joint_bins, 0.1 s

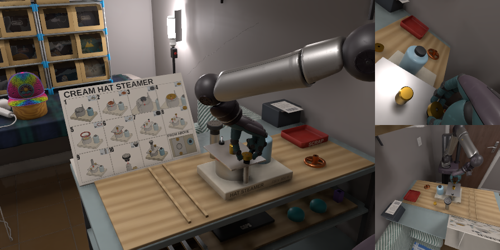R joints -43 28 -19 84 -21 92 129, 477 127 128, 0 0 -100, -19 -98 0, 22, tips 15 29 124, 24 65 125, 6 66 125, -10 40 63, -21 39 57. Torso joints 592. Base. Camera -161 690 586, 79 -47 -40, -52 -85 -2

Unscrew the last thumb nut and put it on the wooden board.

126 115 132 145 113 105 106 19 128 128 128 128 128 128 128 128 128 128 128 128 128 128 128 128 128 128 128
